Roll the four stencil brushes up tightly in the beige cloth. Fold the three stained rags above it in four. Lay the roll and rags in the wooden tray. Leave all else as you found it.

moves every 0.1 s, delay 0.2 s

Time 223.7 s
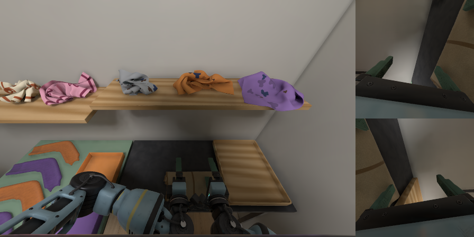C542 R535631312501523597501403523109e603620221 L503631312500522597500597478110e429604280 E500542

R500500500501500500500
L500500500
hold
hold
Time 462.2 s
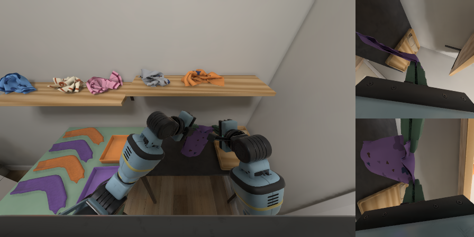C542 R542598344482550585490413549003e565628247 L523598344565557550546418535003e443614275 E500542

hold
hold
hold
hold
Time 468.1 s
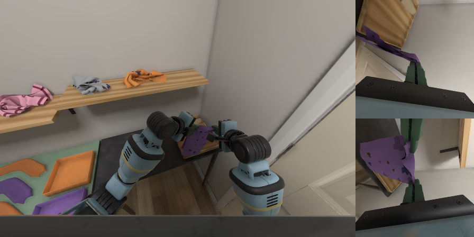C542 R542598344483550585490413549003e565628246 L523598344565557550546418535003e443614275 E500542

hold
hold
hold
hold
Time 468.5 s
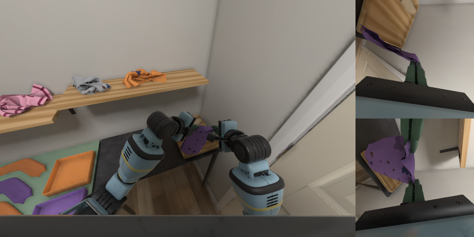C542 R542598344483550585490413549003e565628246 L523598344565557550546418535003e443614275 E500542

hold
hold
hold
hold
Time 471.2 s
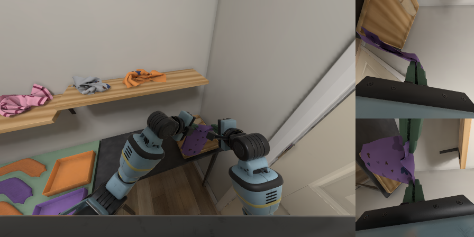C542 R541598346481550585489413549003e566627249 L523598346564557551545418536003e443614276 E500542

R496501526500495500500e500493519 L496505521499494501500
R496501526500496501500 L495504521500493501500
R495501526500496501500 L495504521500493501500
R496501526500496500500 L496505520499493501500
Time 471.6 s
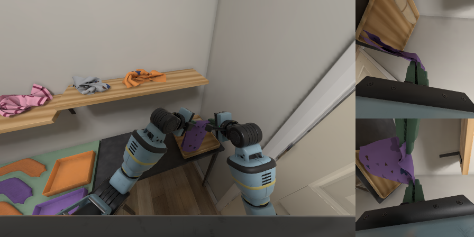C542 R539599357476550583486414548003e567624257 L522600354558560555543420541003e446612278 E500542

R496501525500496500500 L497505519499494501500
R497500520500496500500 L497503516499495501500
R498500514 L497502512499496500500
R499500507500499500500 L499501505500498500500
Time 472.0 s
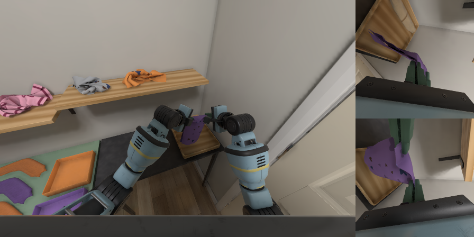C542 R537599368470550581483414547003e568620265 L520603363551561560540421546003e448610280 E500542

L500500501
hold
L500500500
hold
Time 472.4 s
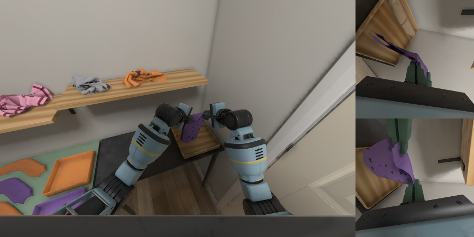C542 R537599372468550580482414547003e569618268 L519603366549562562538421548003e449608282 E500542

hold
hold
hold
hold
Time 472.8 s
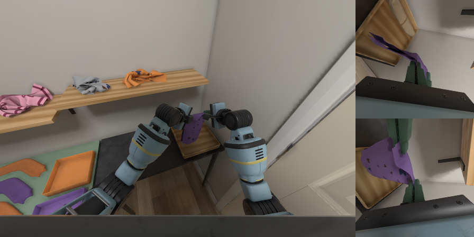C542 R537599372468550580482414547003e569618268 L519603366549562562538421548003e449608281 E500542

hold
hold
hold
hold
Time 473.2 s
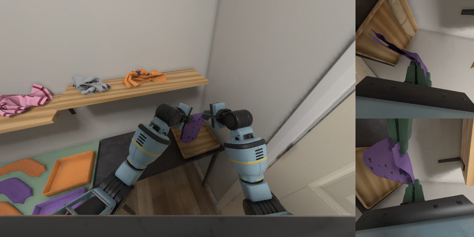C542 R537599372468550580482414547003e569619268 L519603366549562562538421548003e449608282 E500542

hold
hold
hold
hold
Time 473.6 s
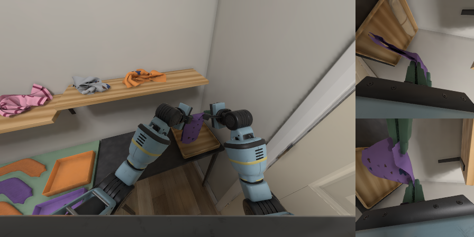C542 R537599372468550580482414547003e569619268 L519603366549562562538421548003e449608282 E500542

hold
hold
hold
hold
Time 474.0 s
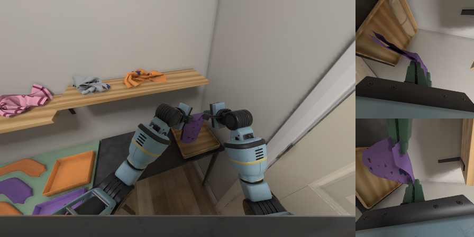C542 R537599372468550580482414547003e569619268 L519603366549562562538421548003e449608282 E500542

hold
hold
hold
hold
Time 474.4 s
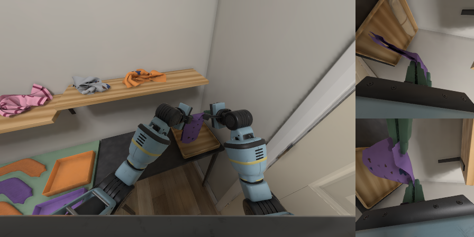C542 R537599372468550580482414547003e569619268 L519603366549562562538421548003e449608282 E500542

hold
hold
hold
hold
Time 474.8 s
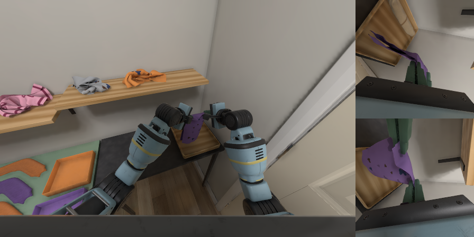C542 R537599372468550580482414547003e569619268 L519603366549562562538421548003e449608282 E500542

R501504499 L501504499
R502509499 L502508498
R503514498e499505491 L503513498
R503516499 L503516499
R501517502 L501517502
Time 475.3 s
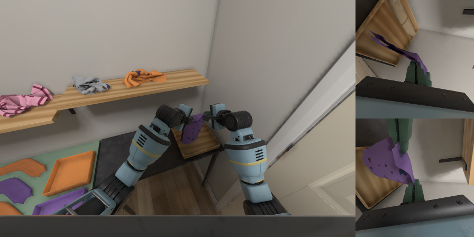C542 R537601372468551580482414547003e569619267 L520605366549562562538421548003e449609281 E500542

R500516505 L499516505
R498515508 L497515509
R497516510499500499500 L496515511e495499503
R496515512 L495514512
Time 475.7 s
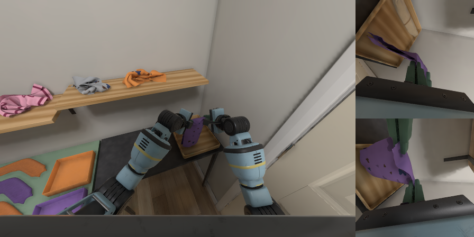C542 R538608373468550580482414547003e569621264 L520612367549562562538421548003e449611279 E500542

R495514513499500500500 L495515513
R495513514498500500500 L495514514
R496513513 L494513514499500500500
R496514513499500499500 L494513514
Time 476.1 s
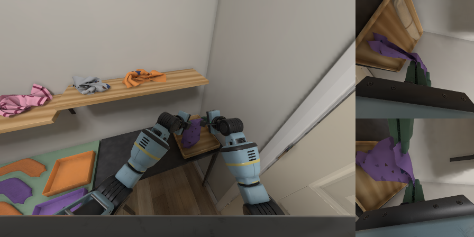C542 R536615378468552580481414548003e568620266 L519618372549562562538421548003e448610280 E500542

R495514514499500499500 L494513514499500501500
R495513514498500500500 L495513513
R495513513498501500500e491494509 L495513513
R495514513e491494508 L494514513
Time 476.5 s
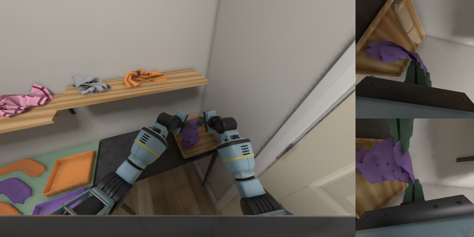C542 R534621384469554578480416550003e566618270 L517624378549563561539422549003e448608282 E500542

R495514514499500499500e493493510 L494513514499499501500
R496514513 L494513514
R496513512498500499500 L495513513
R496511510 L496510511
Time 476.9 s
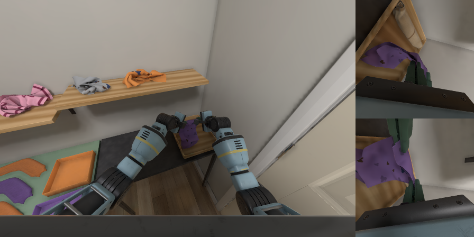C542 R532627390469556577480417552003e563615274 L514630384548564560540423550003e448605285 E500542

R497507508 L497507507
L498504503
R500500501
hold
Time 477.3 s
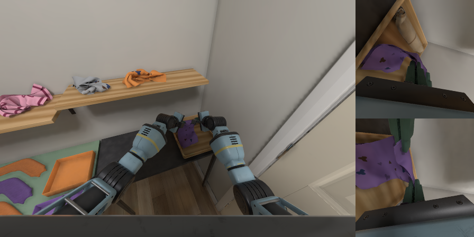C542 R530632395470557576479418553003e562612278 L513635389548564560540423550003e449602288 E500542

L500500500
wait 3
R499503502499500500500 L499502502499500500500
R497506505 L497505505
R495509508499500500500 L495509508
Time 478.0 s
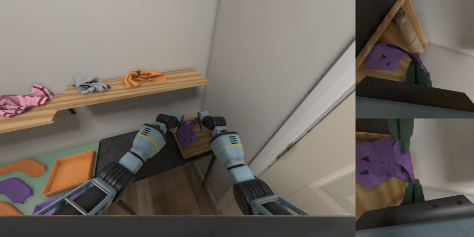C542 R530632395470557576479418553003e562612278 L513635389548564560540423550003e449602288 E500542

R494512509 L493511510500500501500
R494512509499501499500 L493511510499500501500
R494512509498501499500 L493511509
R494514507498500499500 L494512506
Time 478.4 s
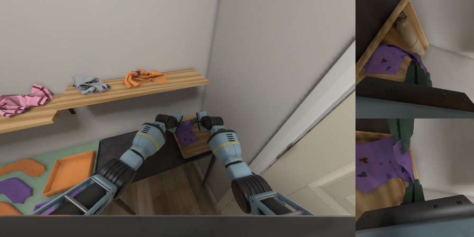C542 R528636398470558575479419554003e560609281 L511639392547565560540424551003e450599290 E500542

R496514503498500499500 L496513503499501501500
R498515499497500499500 L498513498
R499514495496500499500 L500511494499501501500
R500514491496500499500 L500513489498501502500
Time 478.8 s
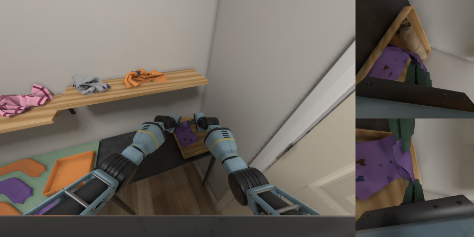C542 R526642401471561574478421556003e558605285 L508644395547566558541425552003e452595293 E500542

R502513489497500498500 L502511487
R503512487497500498500 L504510486499501501500
R504511487497500499500 L504510486499501501500
R504512487497500499500 L504510486498501501500
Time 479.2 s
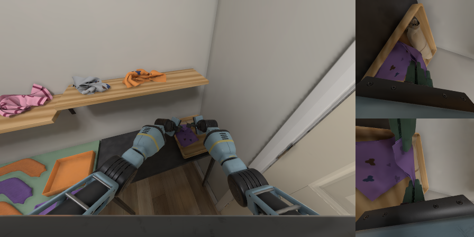C542 R526648398472565571476424560003e558606284 L509649391547568557543427552003e452598290 E500542

R504512487497499499500 L504511486
R503511487497499499500 L504510486499502501500
R504511487497499499500 L504511485
R504512486497499499500 L504510486499502500500
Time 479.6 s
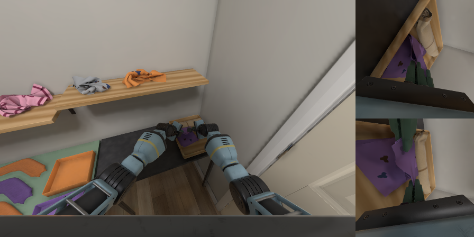C542 R527653392473569568474427564003e559610280 L510653385547570555545428553003e451603286 E500542

R504511487497499499500 L504510486e495508493
R503509489497500499500 L504507489500501501500
R502506493498500499500 L503507492500501501500
R501504496e497502497 L502503496
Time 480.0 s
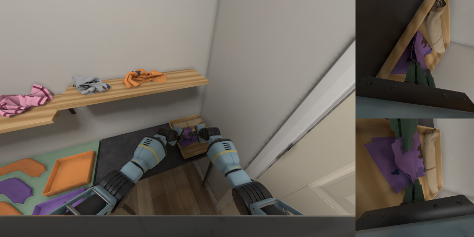C542 R529658386473572564473430566003e561613276 L512658379548570553547429553003e449607283 E500542

hold
hold
hold
hold
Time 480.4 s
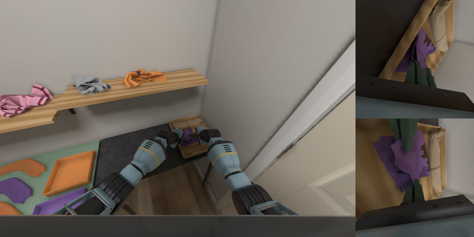C542 R529659385474573563472432568003e560615274 L513659377548571552548429552003e449609281 E500542

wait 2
R502502498 L500503496
R504504497 L500505493
R504504497 L500505495
L500501499
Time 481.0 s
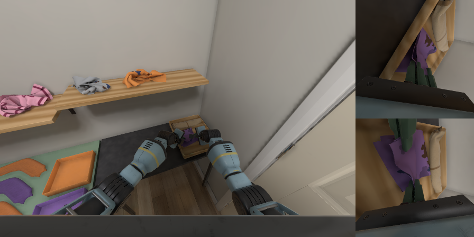C542 R530660384474573563472432568003e561615274 L513661375548571552548429552003e449610280 E500542

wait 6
L499500500
hold
hold
R500500500500500500515 L500500500500500500515
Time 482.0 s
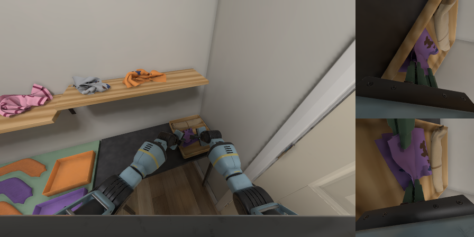C542 R531661384474573563472432568003e561615273 L513661375548571552548429552003e448610280 E500542

hold
hold
L500500500
hold
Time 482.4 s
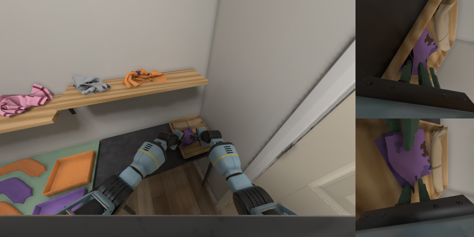C542 R531661384474573563472432568018e561615273 L513661375548571552548429552018e448610280 E500542

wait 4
R501497498 L498498498
R502494496 L497495496
R503492493 L494492494
R504489491 L494489492
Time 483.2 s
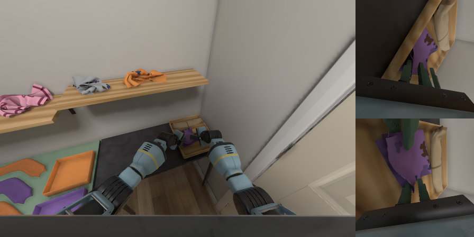C542 R531659383474573563472432568018e562616272 L512660374548571552548429552018e447611279 E500542

R505487490 L493487491
R505485489 L492485491
R504481489 L492481491
R504477488 L492478490
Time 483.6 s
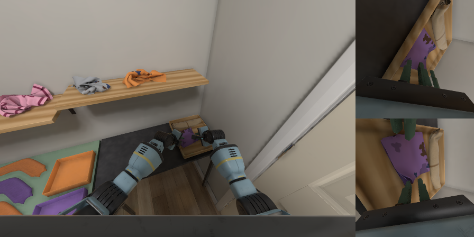C542 R533655379474573563472432568018e563618269 L509655371548571552548429552018e444614276 E500542

R505474488 L492475489
R505474488e503503494 L491474490
R504478491e501502496 L492478492
R502484493 L494484495
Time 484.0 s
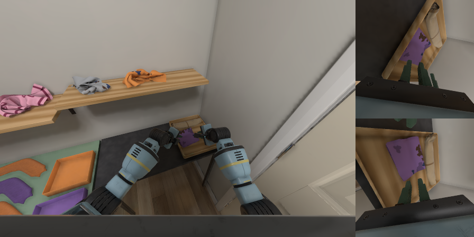C542 R535644374474573563472432568018e566620265 L505645366548571553548429552018e439616273 E500542

R502492497 L498493497
hold
hold
hold
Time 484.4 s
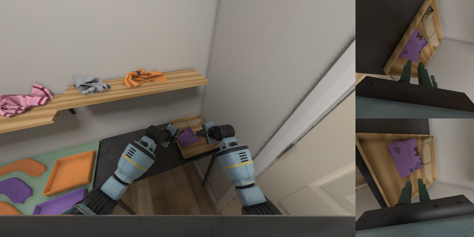C542 R536639371474573563472432568018e567621264 L503639364548571552548429552018e436617272 E500542

L500499500
hold
B500501504
B499504517
B498508534
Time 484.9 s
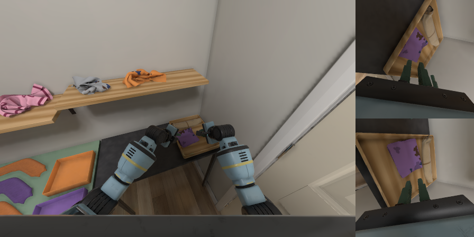C542 R536639371474573563472432568018e567621265 L503639364548571552548429552018e435617272 E500542

R498500499 B496512549
L498500500 B496514560
B495515565
B495515565
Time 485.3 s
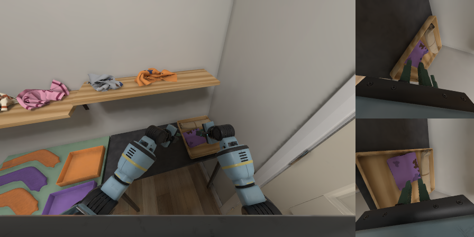C542 R536639371474573563472432568018e567621264 L503639364547571552548429552018e435617272 E500542

B496514560
B497512548
B498508534
B499504518
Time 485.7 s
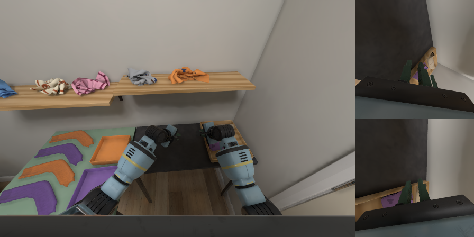C542 R536639371474573563472432568018e567621264 L503639364548570552548429552018e436617272 E500542

hold
hold
hold
hold
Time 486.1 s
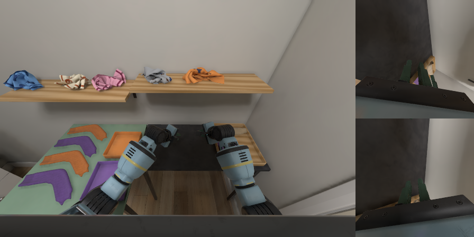C542 R536639371474573563472432568018e567621264 L503639364548570552548429552018e436617272 E500542

hold
hold
hold
hold
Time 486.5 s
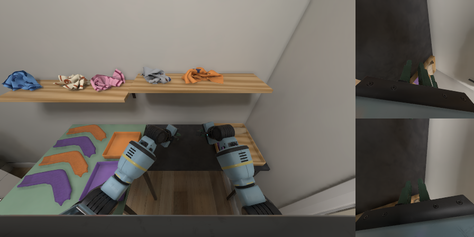C542 R536639371474573563472432568018e567621264 L503639364548571552548429552018e436617272 E500542

Le488495507
Le478490513
Le476487514
Le479486514
L499500500e480485514
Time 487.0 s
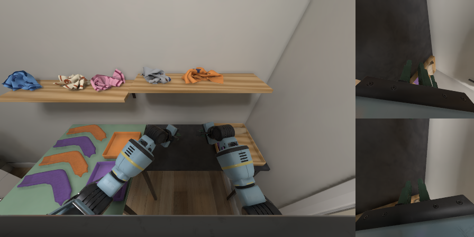C542 R536639371474573563472432568018e567621264 L503639364548571553548429552018e429613276 E500542

Le481485514
Le483483514
R500499500500500500495 L499499500500500500527e485484513
R502494496501501500500 L498497497503501500500e487491505
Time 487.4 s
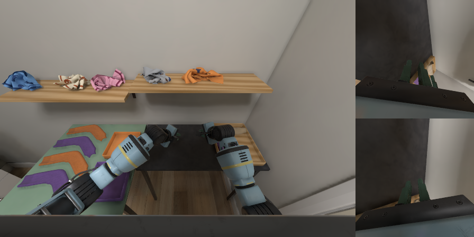C542 R536639371474573563472432568018e567621264 L503640364548571552548429552018e421607282 E500542

R503489492503502501496 L498497492506503501500e488501496
R505480488505502502500 L498493488511504501500e486506489
R506475484505503502497 L497491484514505501500
R507472483506503502500 L497490482515506502500
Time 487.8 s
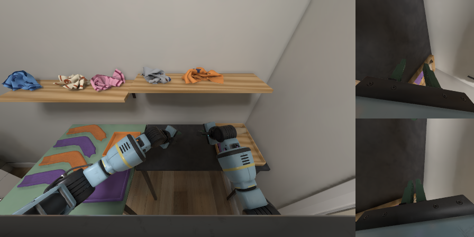C542 R537635369474571566474429566007e567622262 L503638362548567556550426546045e417605283 E500542

R507474483506503502500 L497490483515506502500
R507474484506503502500 L497490483515505501500
R506473483506503502500e499505486 L497489482515505501500
R506473483506504502500e497505486 L497490481515506502500
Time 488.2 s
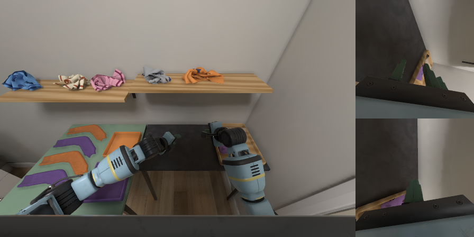C542 R540623361476564573480423561000e569625255 L501633354552554566554419524045e409608276 E500542

R507472483506504502500e499504488 L497490482515506502500
R507473486506503501500e500502492 L498491483515505502500
R507471489505503501500e500501498 L497491483515504503500
R506470495503503501500e499498508 L497494485515502504500
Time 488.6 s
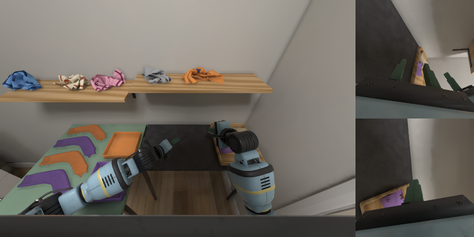C542 R543611354478556580485417554000e569627250 L499629347557540572557418501045e403612267 E500542

R506468501502503501500e498494517 L496497487515500505500
R506466504502502500500e498492523 L497497487515499505500
R507466504502502500500 L497497487515499505500
R507467504501503500500 L497498487515499506500
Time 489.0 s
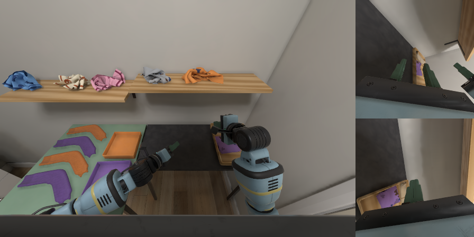C542 R546598352481552583489414550000e569626253 L498626340556526578562424481045e401616257 E500542

R506465504501503500500 L497496487515499506500
R506466504501502501500e497486526 L497498487515499505500
R507467504502503501500e496485525 L497497487515499505500e510511468
R506466504502503500500e498483526 L497497486515499506500e513510466
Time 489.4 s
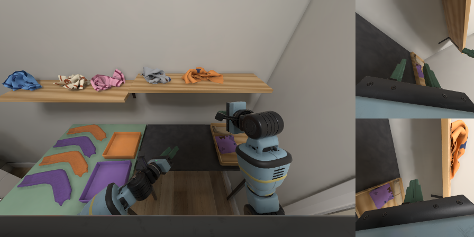C542 R549583353484550585490413549000e569621264 L496625334553513584569436466045e403621245 E500542

R506467504501502500500e499482526 L497497487515499505500e517510464
R506471505501502500500 L497497489514498505500e520509465
R505477506500502500500 L498498490512498505500e520507469
R504481509499502500500 L498499491511498505500e516505476
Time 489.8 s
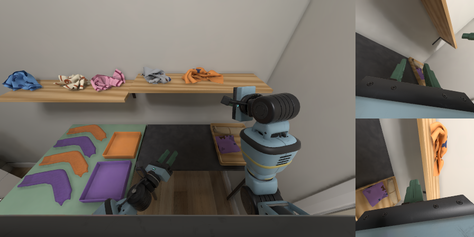C542 R552568355487548587493412547000e568614276 L495624329551498586574450455045e408625231 E500542

R504484515498502500500 L499500492512496506500e507502488
R504490520495501500500 L500500493512494507500e498499501
R504490523494501499500 L500498493513494507500e494498507
R504492525494501499500 L499499493513493507500
